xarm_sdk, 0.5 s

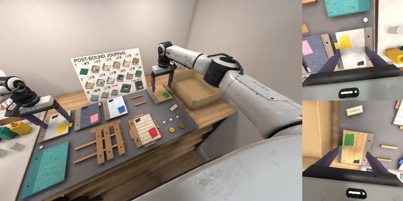R 634 -289 73, 0 0 -100, -5 100 0, 113. L 599 353 39, 0 0 -100, -6 100 0, 102. Base. Camera 145 -28 527, 64 -24 -73, -35 -94 0
right.set_servo_cartesian([634.5, -288.6, 73.3, -180.0, 0.0, -177.1])
right.set_gripper_position(750)
left.set_servo_cartesian([599.4, 352.8, 39.3, -180.0, 0.0, -176.7])
left.set_gripper_position(677)
base.move(0.0, 0.0, 0.0)

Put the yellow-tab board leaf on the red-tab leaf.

right.set_servo_cartesian([635.8, -288.1, 73.3, -180.0, 0.0, -177.1])
left.set_servo_cartesian([576.8, 299.7, 81.2, -180.0, 0.0, -176.7])
left.set_gripper_position(605)
base.move(-0.1, 0.0, 0.0)
